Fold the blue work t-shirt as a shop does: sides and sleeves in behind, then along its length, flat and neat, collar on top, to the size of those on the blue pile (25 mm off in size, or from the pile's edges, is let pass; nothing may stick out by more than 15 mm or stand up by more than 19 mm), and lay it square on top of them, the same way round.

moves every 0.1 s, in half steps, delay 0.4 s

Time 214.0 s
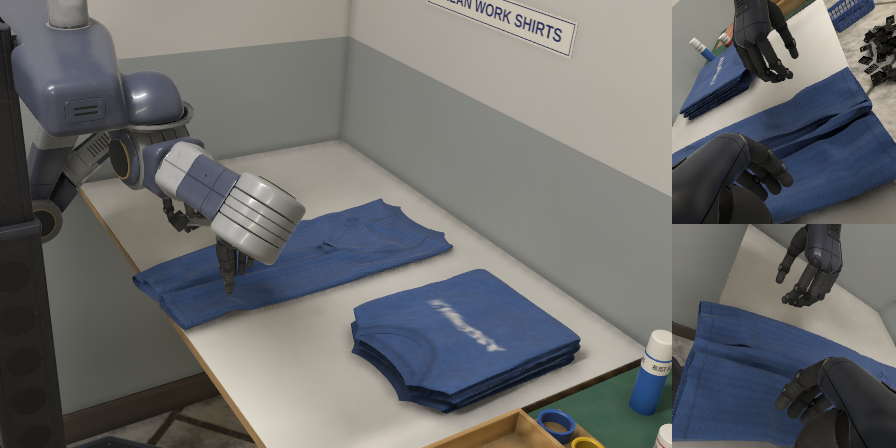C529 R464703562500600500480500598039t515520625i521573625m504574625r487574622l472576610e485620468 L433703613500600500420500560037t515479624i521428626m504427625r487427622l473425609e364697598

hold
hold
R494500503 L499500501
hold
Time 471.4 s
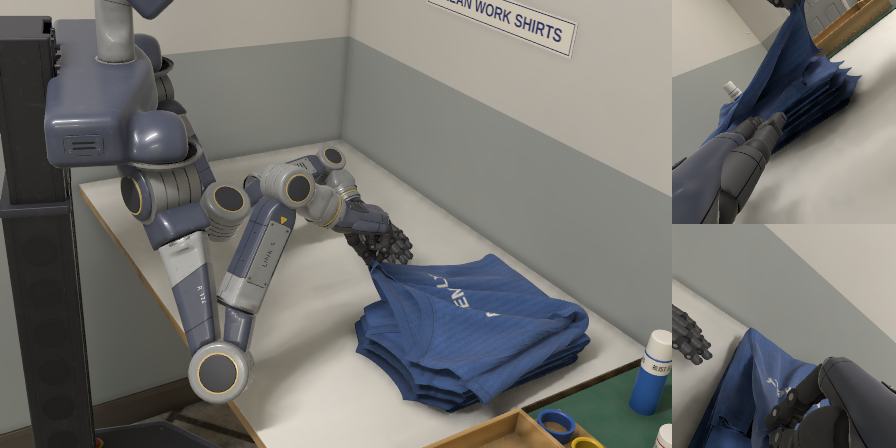C529 R528680551527596511588471538000t513541625i525550626m506552625r490543556l478542551e470700493 L532719607522593472442536574030t556396575i527357596m505346602r482355597l460377585e457682588

L533498494499500499500
L531498490
L530500488500498497500
L527502485
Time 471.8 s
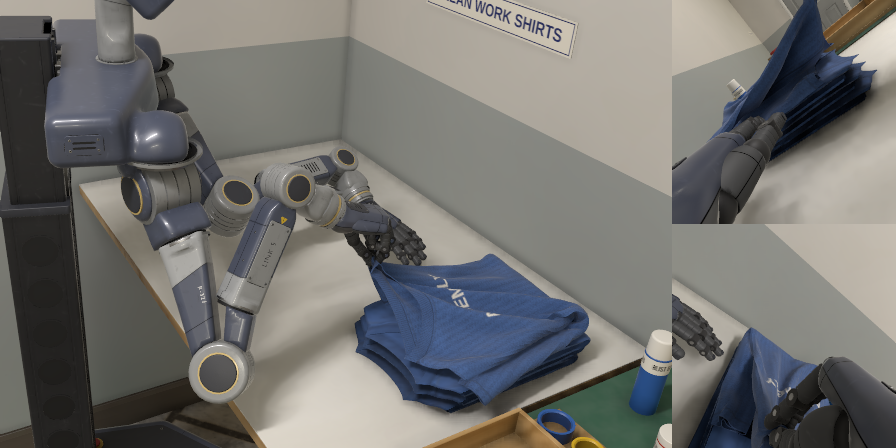C529 R528680551527596511588471538000t513541625i525550626m506552625r490543556l478542551e470700493 L539719607522593471443536573030t556396575i527357596m505346602r482355597l460377585e461680590

L525504482500500497500
L523506484
L519506485500500497500
L513506488
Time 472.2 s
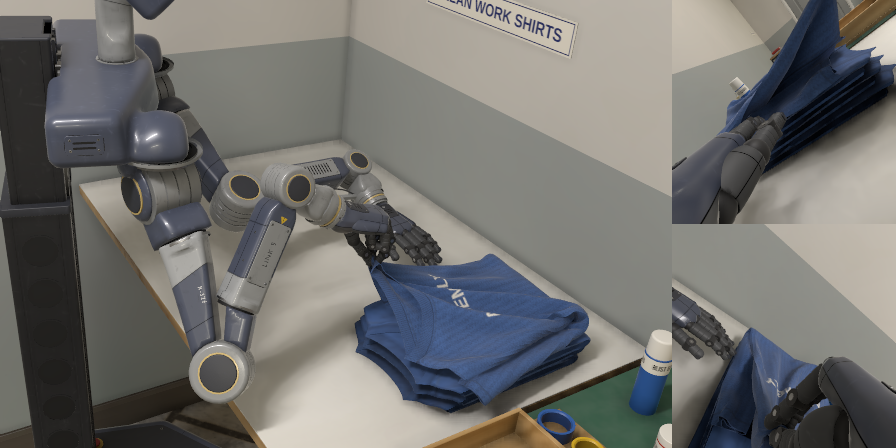C529 R528680551527596511588471538000t513541625i525550626m506552625r490543556l478542551e471700493 L546719604523593471443537573030t556396575i527357596m505346602r482355597l460377585e464678593

L507504487
L506500489
L506498489
L505498490e503492497
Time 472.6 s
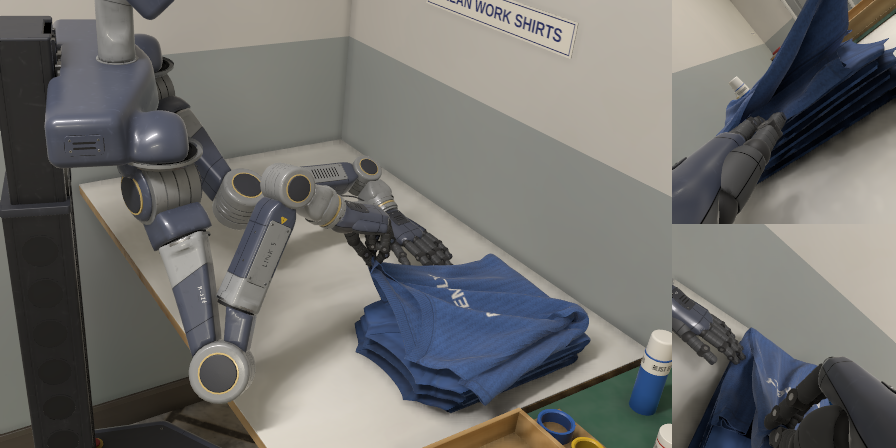C529 R528680551527596511588471538000t513541625i525550626m506552625r490543556l478542551e471700493 L552720601524593471443537573030t556396575i527357596m505346602r482355597l460377585e466678594

L505500490e503492497
L503500489
L505498490m499500500
L505498490
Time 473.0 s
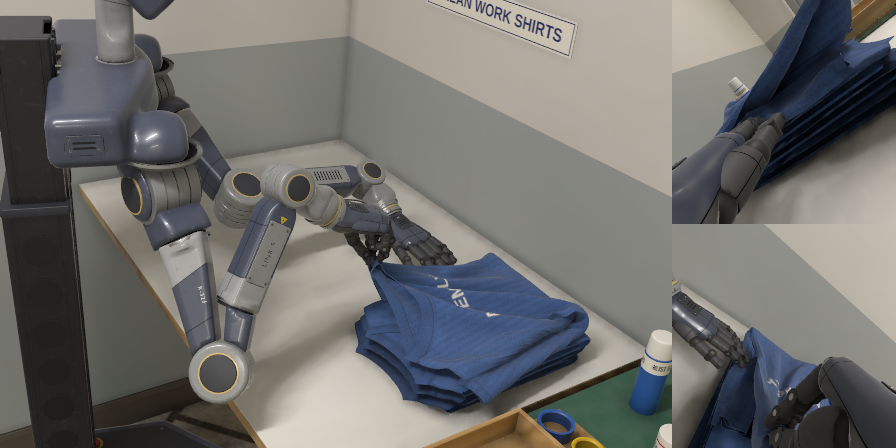C529 R528680551527596511588471538000t513541625i525550626m506552625r490543556l478542551e471700493 L554721598524593471443537573030t556396575i527357596m505346602r482355597l460377585e466677594

L505498490
L503498489
L503500489m500501501
L505500490
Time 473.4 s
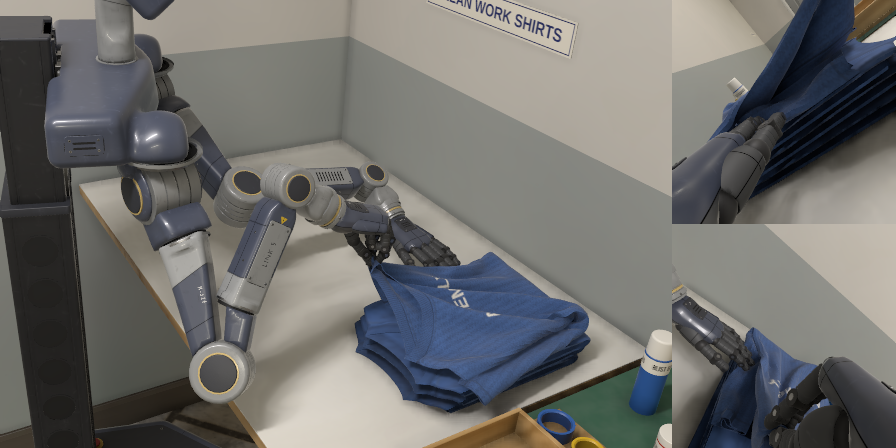C529 R528680551527596511588471538000t513541625i525550626m506552625r490543556l478542551e471700493 L555721596524593471443538573030t556396575i527357596m504346602r482355597l460377585e466676593

L505498490
L505498490
L503498489
L505498490
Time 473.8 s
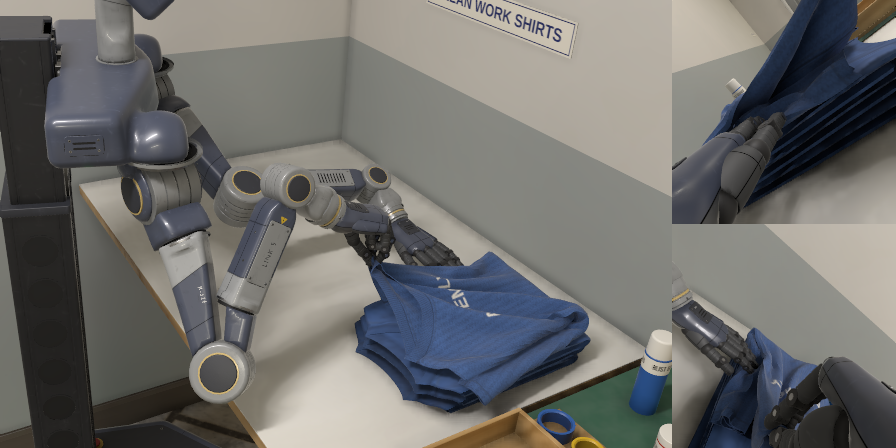C529 R528680551527596511588471538000t513541625i525550626m506552625r490543556l478542551e471700493 L556721593524593471443538573029t556396575i527357596m504347602r482355597l460377585e466676593

L505498490
L505500490
L503500489m500499500
L503498489
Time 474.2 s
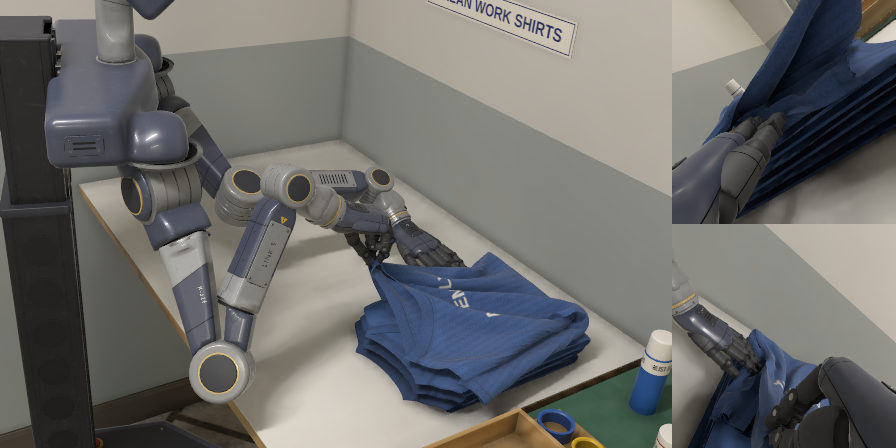C529 R528680551527596511588471538000t513541625i525550626m506552625r490543556l478542551e471700493 L558721591524593471443538573029t556396575i527357596m504347602r482355597l460377585e466676593

L503498489
L503498489m501500500
L505498490
L503498489
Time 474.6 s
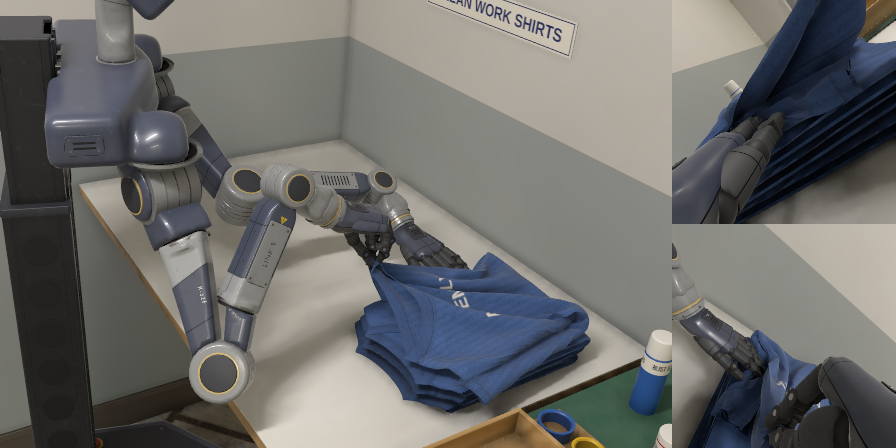C529 R528680551527596511588471538000t513541625i525550626m506552625r490543556l478542551e471700493 L559721588524593471443538573030t556396575i527357596m504346602r482355597l460377585e466675593

L503500489m500500499
L503498489
L505498490
L503498489e504492499
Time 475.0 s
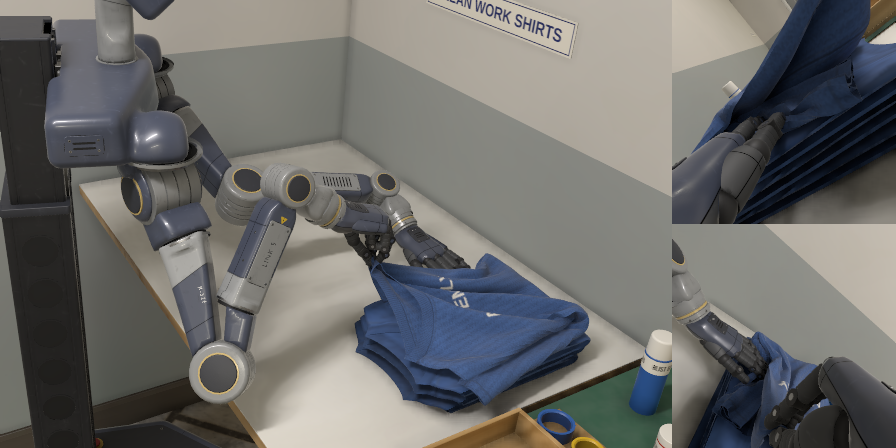C529 R528680551527596511588471538000t513541625i525550626m506552625r490543556l478542551e471700493 L561721586524593471443538573030t556396575i527357596m505346602r482355597l460377585e467675593

Le503490497
Lm500501500
Lm500501501
hold
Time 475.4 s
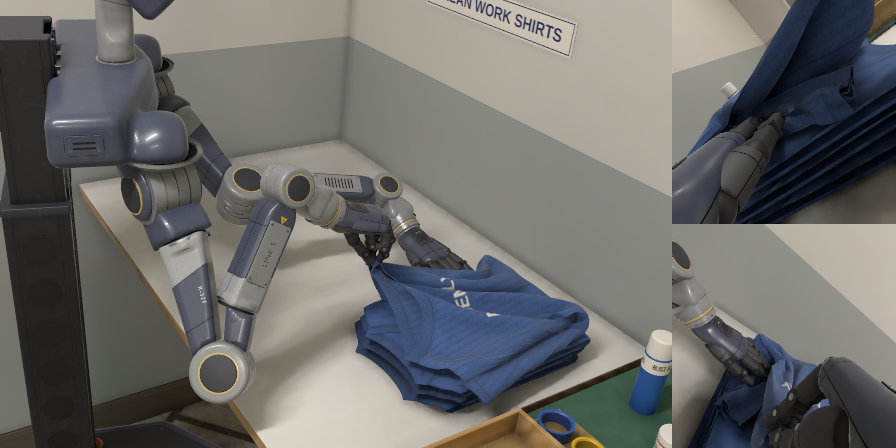C529 R528680551527596511588471538000t513541625i525550626m506552625r490543556l478542551e471700493 L562721583524593471443538573030t556396575i527357596m505346601r482355597l460377585e467675593

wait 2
L496502504m499500501
L496504507
L494502508
L493500510
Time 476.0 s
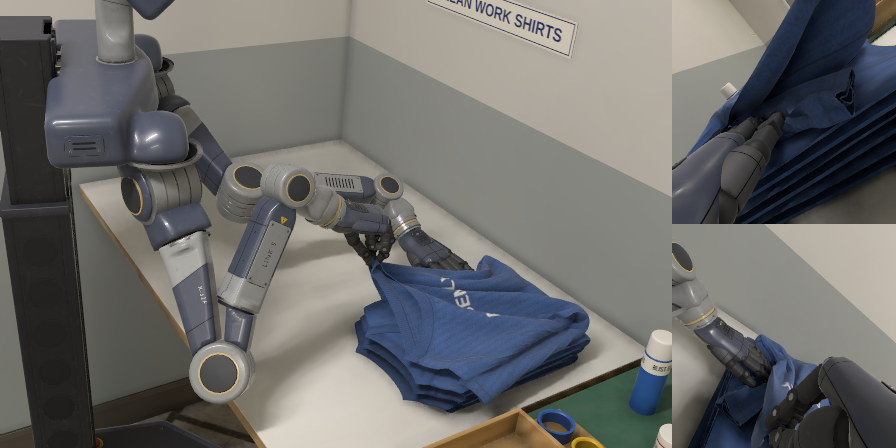C529 R528680551527596511588471538000t513541625i525550626m506552625r490543556l478542551e471700493 L562721583524593471443538573029t556396575i527357596m505347602r482355597l460377585e467673592

L491500508
L493498507
L494498508m501500500
L494498511
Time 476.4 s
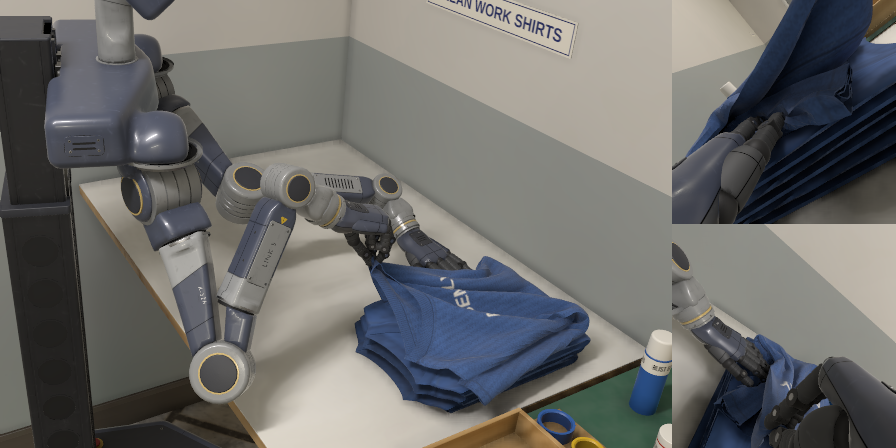C529 R528680551527596511588471538000t513541625i525550626m506552625r490543556l478542551e471700493 L562722584524593471443538573030t556396575i527357596m504346602r482355597l460377585e467674592

L494500511
L493500510
L493498510
L493498510
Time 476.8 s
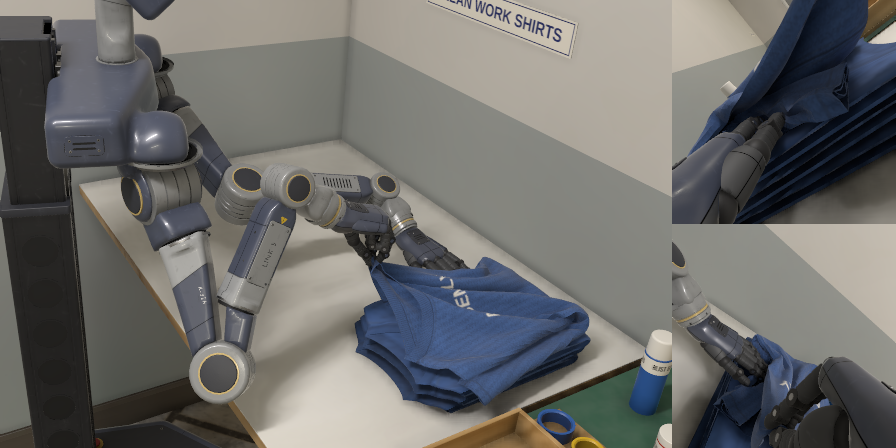C529 R528680551527596511588471538000t513541625i525550626m506552625r490543556l478542551e471700493 L560722585524593471443538573029t556396575i527357596m504347602r482355597l460377585e467674592

L494498511
L493498513
L493498513
L493500510
